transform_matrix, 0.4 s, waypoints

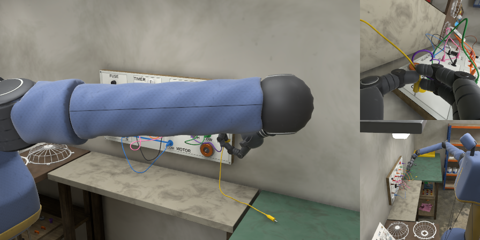R 803 -426 1033, 19 85 -50, -13 53 84, 0, tips 0 -13 159, 15 2 160, -15 10 161. Base. Camera -398 -933 1526, 83 48 -29, 50 -87 -1
matrix: -0.974 -0.130 0.186 0.803 0.091 0.527 0.845 -0.426 -0.208 0.840 -0.501 1.033; gripper: 0.000; thumb: 0.000 -0.013 0.159; index: 0.015 0.002 0.160; middle: -0.015 0.010 0.161
base: 0.000 0.000 0.000

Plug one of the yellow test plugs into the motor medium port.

matrix: -0.972 -0.135 0.190 0.805 0.093 0.523 0.847 -0.385 -0.214 0.841 -0.496 1.029; thumb: 0.000 -0.003 0.153; index: 0.015 -0.004 0.156; middle: -0.015 0.001 0.156
